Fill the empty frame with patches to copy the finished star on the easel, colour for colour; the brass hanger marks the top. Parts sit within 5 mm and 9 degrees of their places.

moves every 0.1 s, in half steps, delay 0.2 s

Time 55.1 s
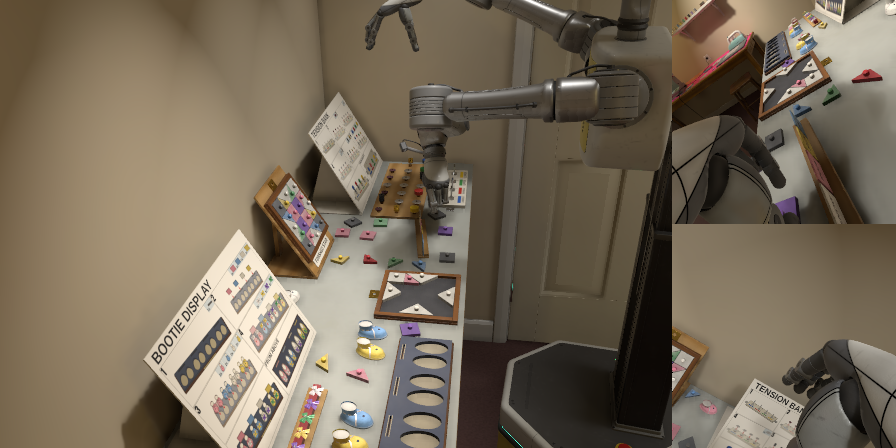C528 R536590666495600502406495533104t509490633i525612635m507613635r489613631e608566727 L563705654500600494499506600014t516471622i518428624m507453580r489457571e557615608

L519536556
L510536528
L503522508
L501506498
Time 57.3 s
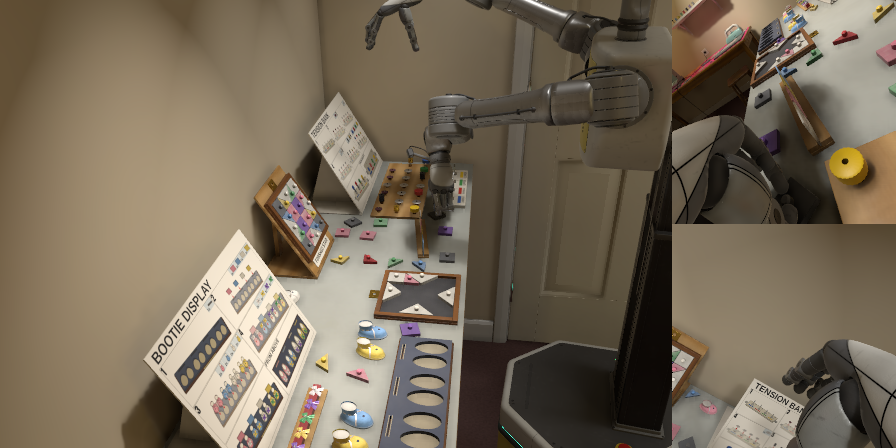C528 R536590666495600502406495533104t509490633i525612635m507613635r489613631e608566727 L568717667500600495499505600002t518463622i519436624m507453580r489457571e568626620

Lt500497499i500502499
L503502499t501494498i501502498m500500497r500500497
hold
Li500503499m500500496r500500497
L502496496t500496499m500500497r500500497
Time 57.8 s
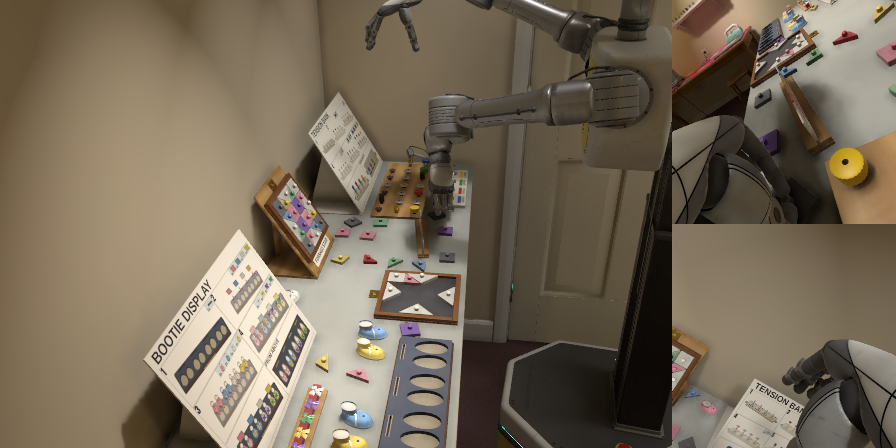C528 R536590666495600502406495533104t509490633i525612635m507613635r489613631e608566727 L568717667500600495499505600000t518461622i519438623m507453578r489457569e568626621

L502474496t500497500i500503500m500500497r500500497
L503452493i500502499m500500497r500499497
L507446475500496500500
L511452450500490500500t500498499r500499500
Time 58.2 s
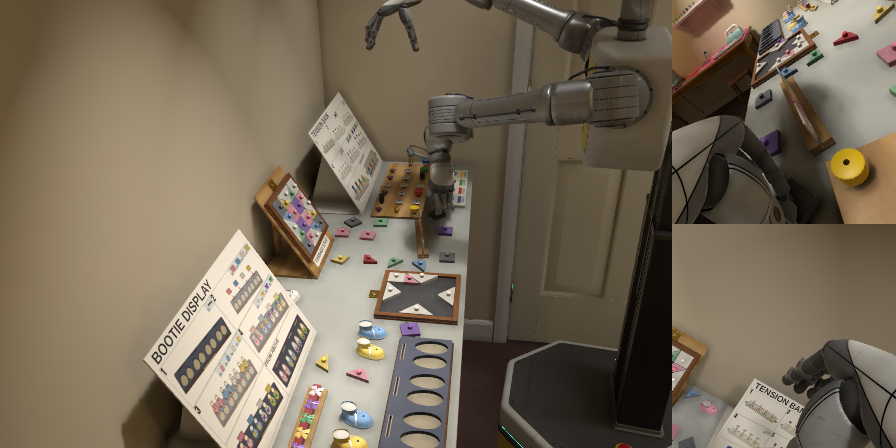C528 R536590666495600501406495533104t509490633i525612635m507613635r489613631e608566727 L568713667500600495499505600000t518461622i519438624m507453574r489456566e566623619

L513464419498484499500m500500501r500500501e453468436
L515472395499480497500
L512484381499478497500m500500502r500500501
L509494378499476497500r500500501
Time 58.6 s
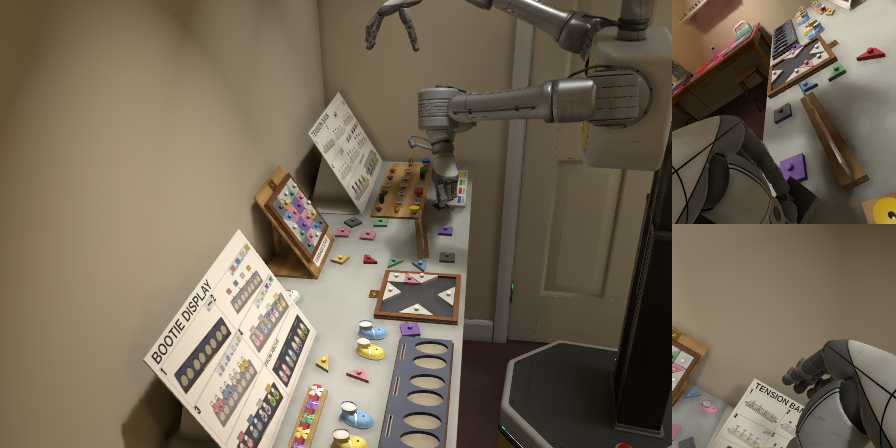C528 R536590666495600501406495533104t509490633i525612635m507613635r489613631e608566727 L570704654500600495490505599000t518461622i519438624m507453573r489456565e556615605

L503498377498476499500e464488395
L496500378498476499500
L486500381498476499500r500500501
L480500380499476497500
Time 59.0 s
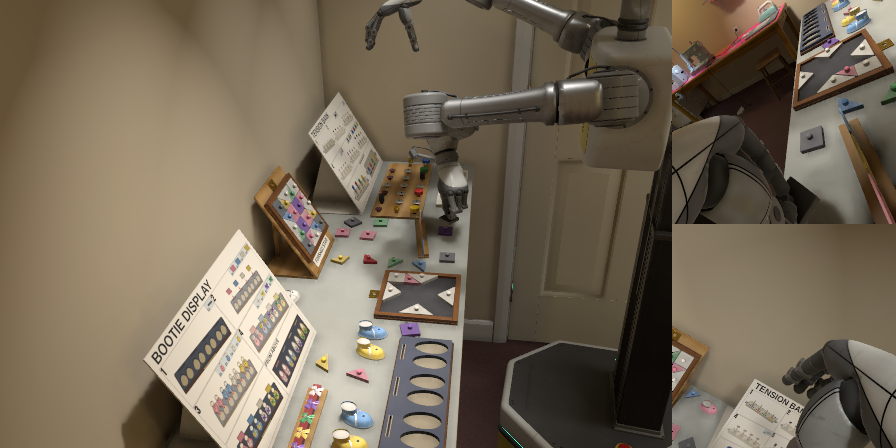C528 R536590666495600502406495533104t509490633i525612635m507613635r489613631e608566727 L571703629501600495474505596000t518461622i519438623m507453575r489456566e547612582

L473500382499476497500t500498500
L465500385498476499500e501482387
L458500390498476499500e507478397
L450498394498476499500e513478403
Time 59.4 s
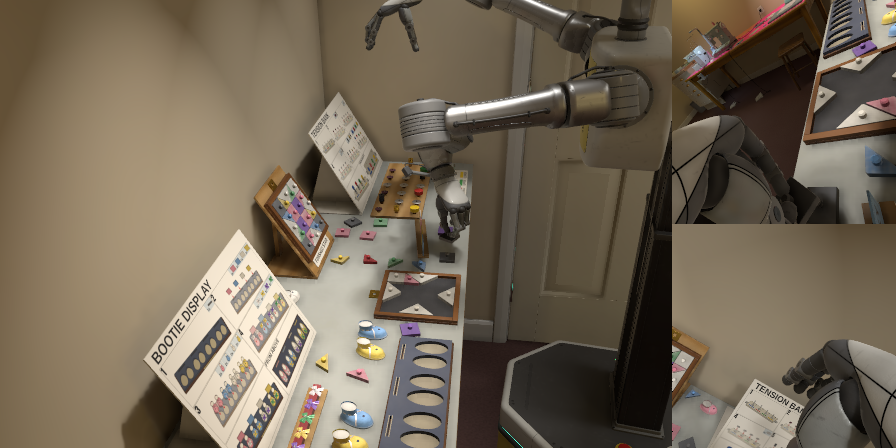C528 R536590666495600502406495533104t509490633i525612635m507613635r489613631e608566727 L566703604502600496457505590000t518461622i519438623m507453575r489456567e545609555

L442496397498478499500e518480408
L436498401497478501500e520482417
L429498406499476502500e520484433
Re498504499 L425500411499476502500e518490449
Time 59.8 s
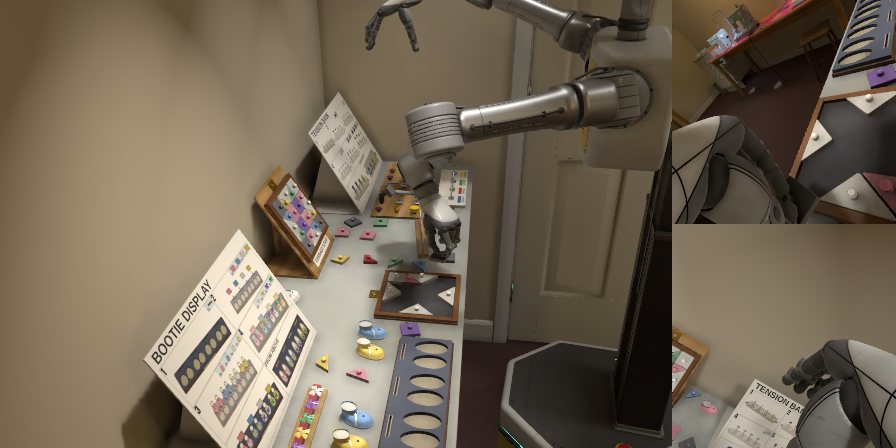C528 R536590665495600502406495533104t509490633i525612635m507613635r489613631e608566727 L554703581504600496443505582000t518461623i519438623m507453575r489456567e549604535

L420502418497478501500
L416506422497478501500
L420512433499480502500
L429518443499482502500
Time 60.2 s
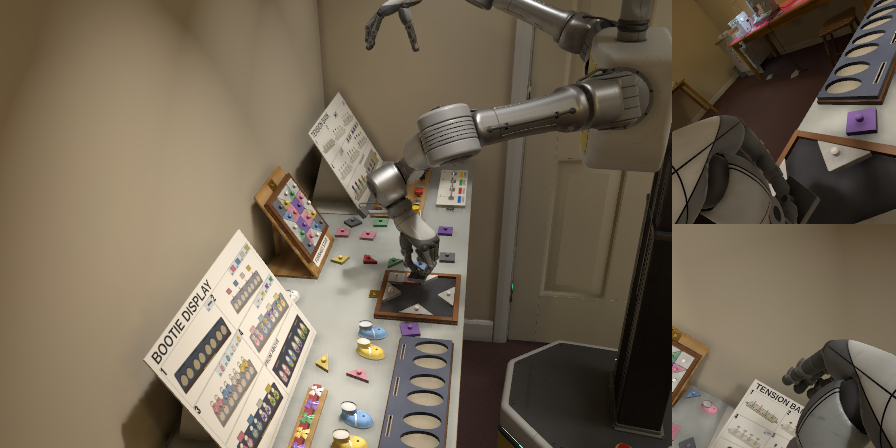C528 R536590665495600502406495533104t509490633i525612635m507613635r489613631e608566727 L537704562505600496429506570000t518461623i519438623m507453575r489456567e553603525

L452522464499490502500
L477522483499496502500
L493512497
L501504503499500502500
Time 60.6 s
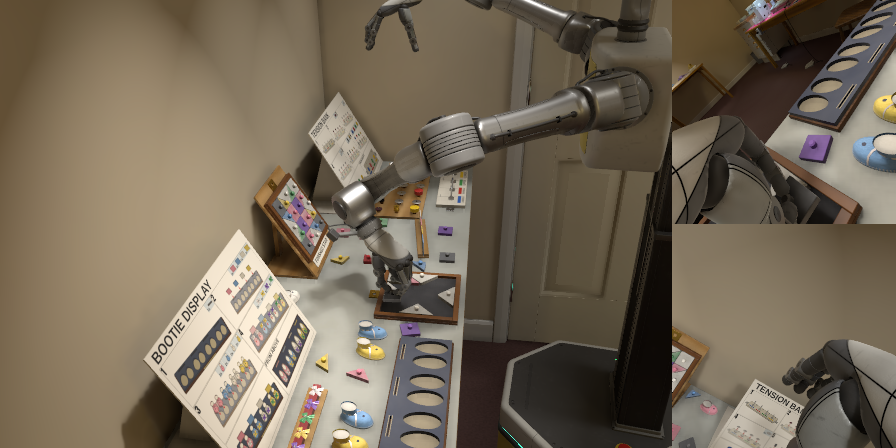C528 R535590665495600502406495533104t509490633i525612635m507613635r489613631e608566727 L523709551506600497422506562000t518461623i519438623m507453575r489456567e553607525

hold
L501498503499500502500t500498499i500501500m499500501
L502498501
L506504502499498502500e494502513
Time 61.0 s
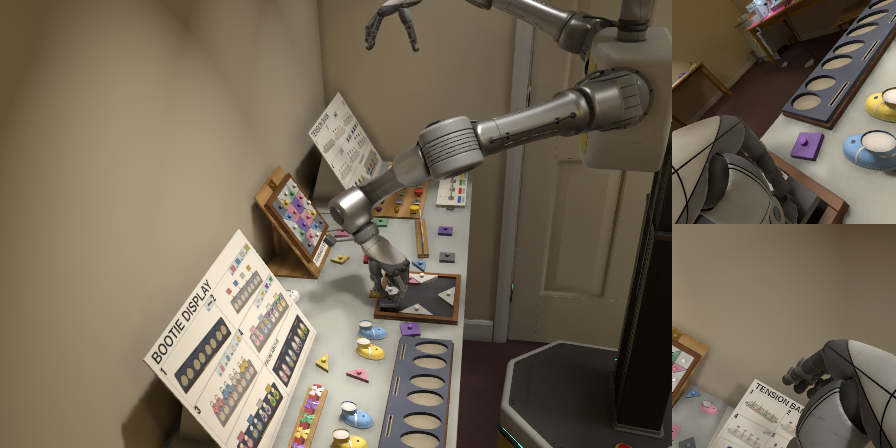C528 R536590665495600502406495533104t509490633i525612635m507613635r489613631e608566727 L523710551505600497421506562000t518461623i519438623m507453575r489456567e553608525

L507512503500496500500
L505514504
L504514502
L502510501
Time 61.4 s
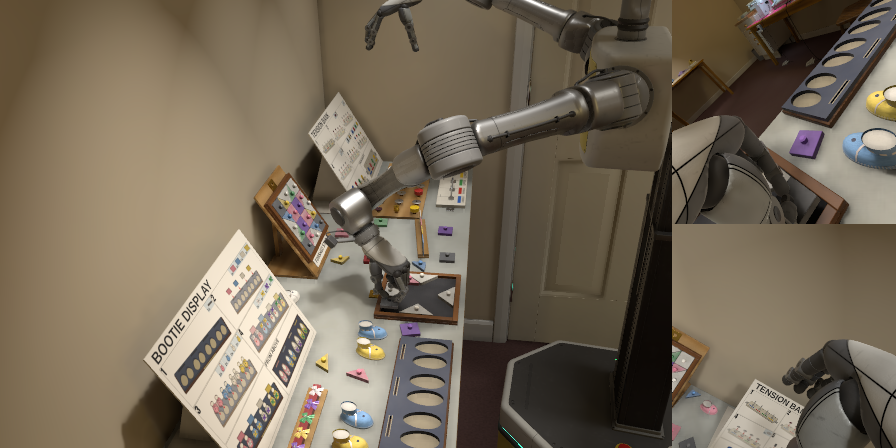C528 R536590665495600502406495533104t509490633i525612635m507613635r489613631e608566727 L523712551505600497420506560000t518461622i519437624m506453575r489456567e552609526

L502508501
L500506500
L500504500
hold
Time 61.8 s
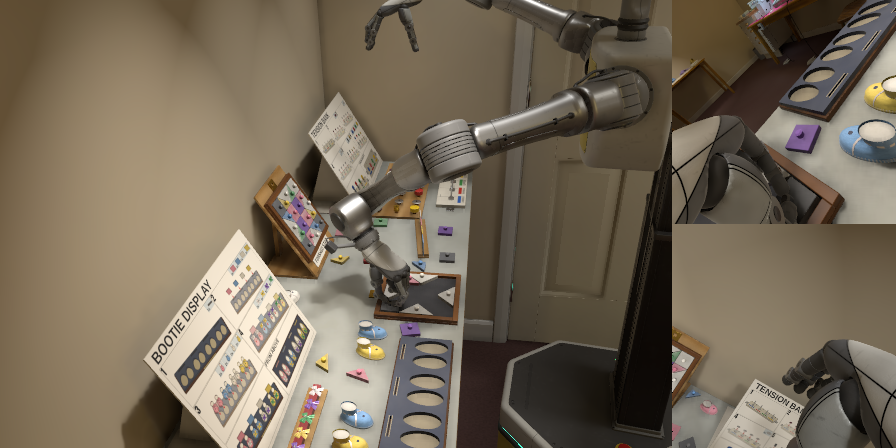C528 R536590665495600502406495533104t509490633i525612635m507613635r489613631e608566727 L523715551505600497420506560000t518461622i519437624m506453575r489456567e552611527

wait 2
L502498501t500500501i500500501
Lt500501500i500499500
hold
L503498499t500502500i500498500
L503494499t500502500
L504476502500498500500t499506500i499494500
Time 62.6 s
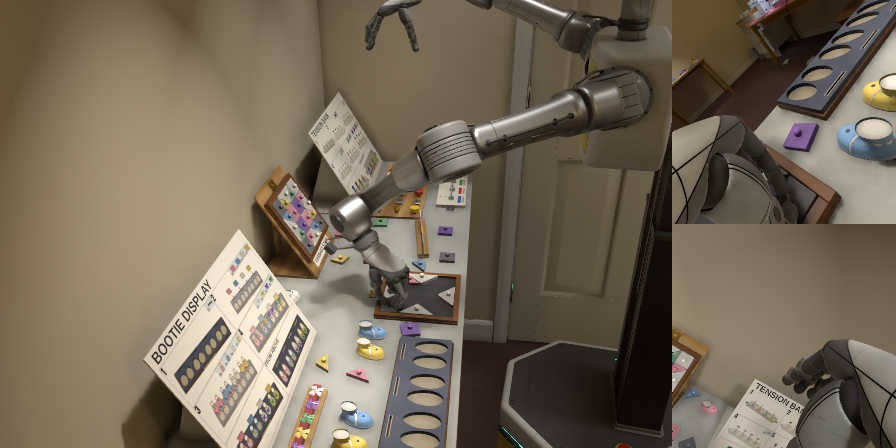C528 R536590665495600502406495533104t509490633i525612635m507613635r489613631e608566727 L523715551505600497420506560001t518462622i519436624m506453576r489456567e552611527

L504458506500496500500t499508500i499492500m500500502r500501502
L505452524500484500500r500501503
L508456547500466500500i499497500m500500502r500501503
L510466574500446500500m500500503r500500502e487496531
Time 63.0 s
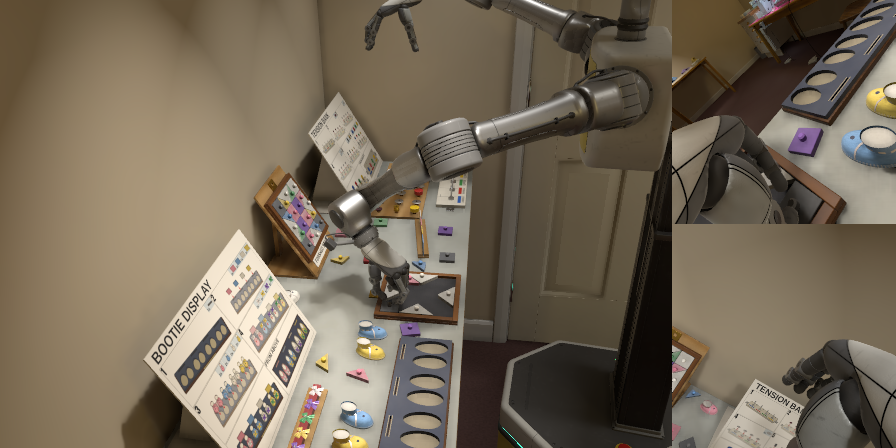C528 R536590665495600502406495533104t509490633i525612635m507613635r489613631e608566727 L523710552505600497419506558012t516469622i518429624m506453577r489456568e553607526

L513478597500428500500e488500534
L514486610500420500500r500500501e488512534
L515496611501418498500e494514524
L518504610503416499500e495514517
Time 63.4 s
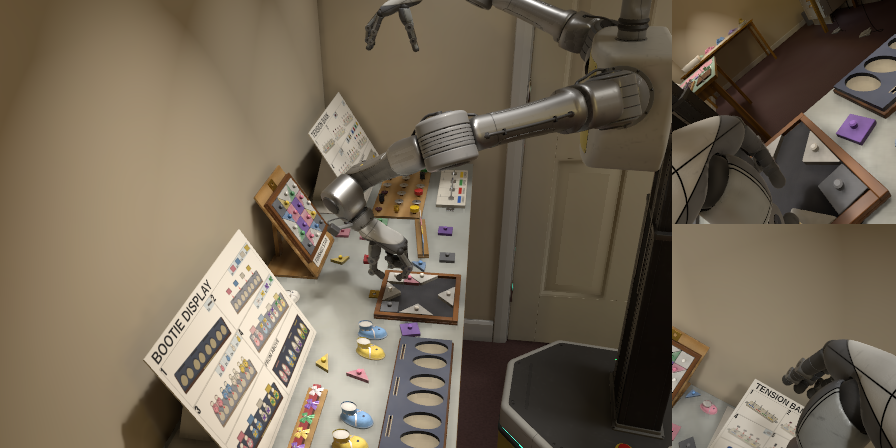C528 R536590665495600502406495533104t509490633i525612635m507613635r489613631e608566727 L525704569505600498402505518015t516471622i517427624m506453580r489457571e551606531

L518510610503416499500e498512510
L516520600503424499500e499518508
L512526588504434502500e499518506
L511534561504454502500
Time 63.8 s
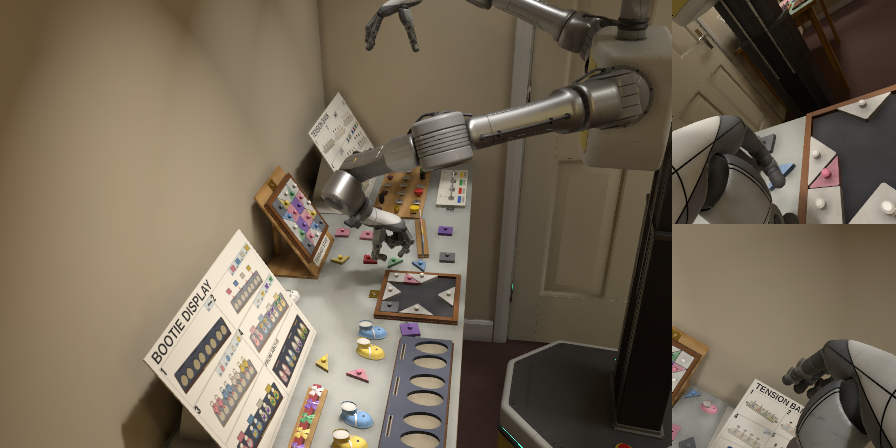C528 R536590665495600502406495533104t509490633i525612635m507613635r489613631e608565727 L528705592505600501409505460015t516471622i517427624m506453580r489457571e550608533

L506536531504476502500
L503526512502490501500
L503508503502496501500
hold
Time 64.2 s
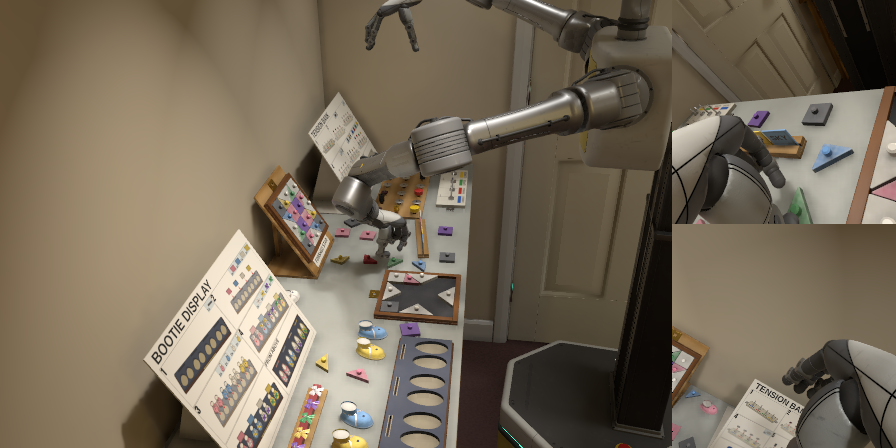C528 R536590665495600502406495533104t509490633i525612635m507613635r489613631e608565727 L529713603504600503424505436015t516471622i517427624m506453580r489457571e550612534

hold
hold
hold
L503500503
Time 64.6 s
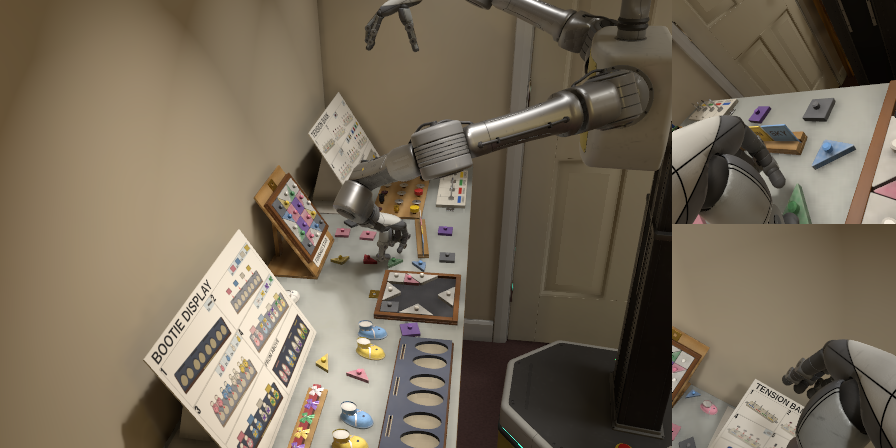C528 R536590665495600502406495533104t509490633i525612635m507613635r489613631e608565727 L529713603504600504424506435015t516471622i517427624m506453580r489457571e550612534

hold
L503498503
hold
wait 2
L503506499t501496500i501504500
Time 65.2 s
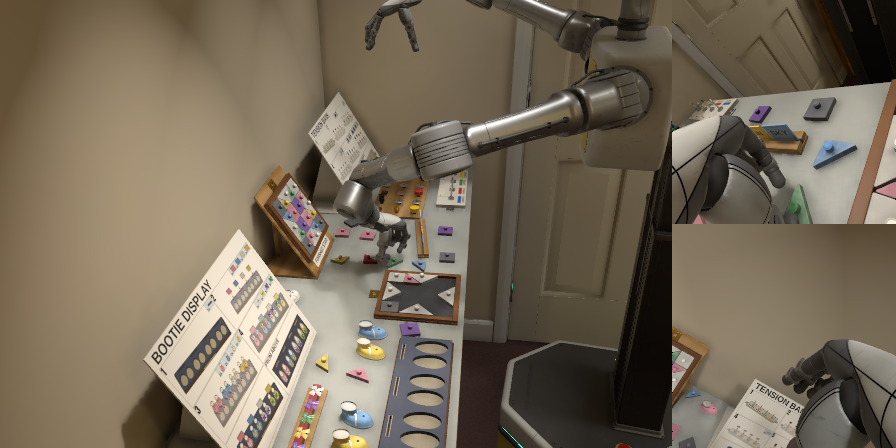C528 R536590665495600502406495533104t509490633i525612635m507613635r489613631e608565727 L529713604504600504424506435015t516471622i517427624m506453580r489457571e550612534

L502514496t501495500i501506500
L503516497t501495500
L502512501t501495500i501506500
L502504501t501495500i501506500
Lt501495500i500506500
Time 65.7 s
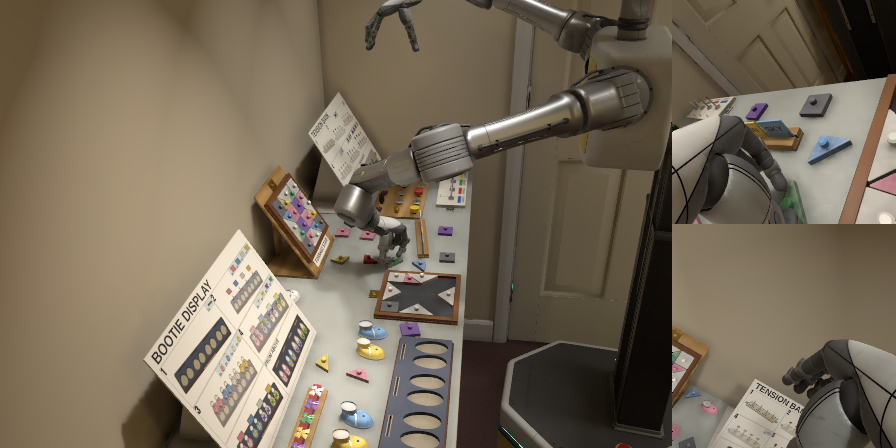C528 R536590665495600502406495533104t509490633i525612635m507613635r489613631e608565727 L529716603504600504424506435007t517466622i518432624m506453580r489457571e550615535

Lt501495500i500506500
Lt500499500i500506500
Lt500497499i500503498
Lt501495498i501504497m500500497r500500497
